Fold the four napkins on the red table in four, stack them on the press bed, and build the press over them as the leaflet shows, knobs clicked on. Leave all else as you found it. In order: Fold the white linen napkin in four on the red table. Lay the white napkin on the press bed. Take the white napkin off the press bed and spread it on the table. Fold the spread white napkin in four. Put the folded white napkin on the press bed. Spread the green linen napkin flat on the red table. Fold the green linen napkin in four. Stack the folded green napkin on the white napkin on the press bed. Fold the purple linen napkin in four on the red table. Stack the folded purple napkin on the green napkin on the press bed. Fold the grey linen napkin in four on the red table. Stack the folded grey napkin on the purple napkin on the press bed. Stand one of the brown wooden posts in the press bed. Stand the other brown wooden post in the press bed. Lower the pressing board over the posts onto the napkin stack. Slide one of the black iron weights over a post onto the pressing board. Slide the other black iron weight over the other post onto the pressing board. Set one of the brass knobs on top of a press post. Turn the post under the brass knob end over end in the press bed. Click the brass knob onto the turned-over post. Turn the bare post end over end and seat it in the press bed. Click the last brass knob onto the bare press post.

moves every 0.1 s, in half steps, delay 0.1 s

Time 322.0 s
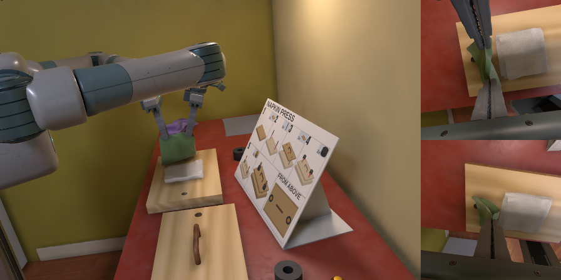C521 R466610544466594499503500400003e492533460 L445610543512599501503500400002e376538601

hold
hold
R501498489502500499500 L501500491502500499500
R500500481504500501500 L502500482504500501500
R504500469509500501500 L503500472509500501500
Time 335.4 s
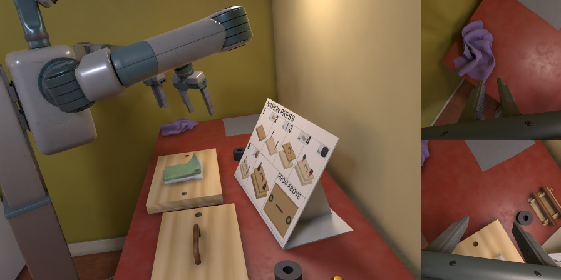C521 R480595568520593531582501443095e513516478 L430605645513598514574500432027e342530662

R487492517533470486500e513526459 L484528571502480499500
R484490516533470486503 L486534568502480499500
R484490516534470488500 L487540566503482497500
R484492516533470486504 L485546562504482499500
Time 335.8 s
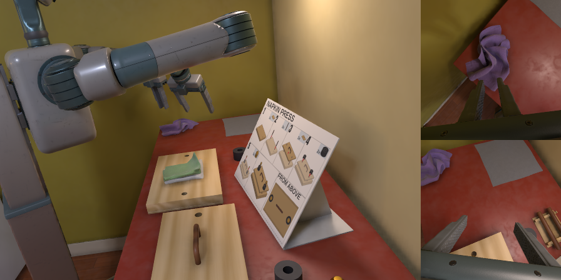C521 R478594571520584551591503459102e515520471 L428611657511598516581500441027e337532662

R484492516533470486500 L487548560503482497500
R484490516533470486503 L487550555504482499500
R484490514531472487500 L490550550504482499500
R485490512528474490500 L491548541502484499500
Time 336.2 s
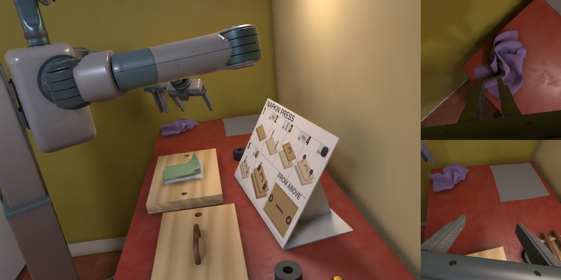C521 R476593574516571569597502475109e517529463 L426619667510598519587500450027e336536662

R489492510523480492500 L494538532502486499500
R490494508519484493500 L495530523502490499500
L498516513
R496496499 L498508505
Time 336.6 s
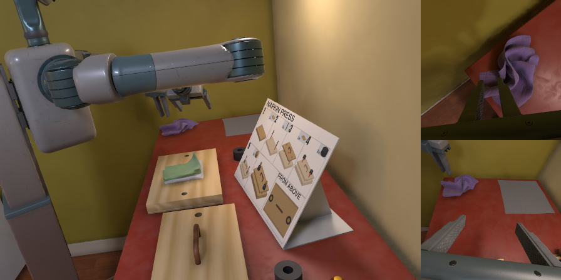C521 R474592576511562577599500485109e517535457 L425625672509598520590500456027e336538662

hold
hold
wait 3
R501498497 L501496496
R503498497 L502494495
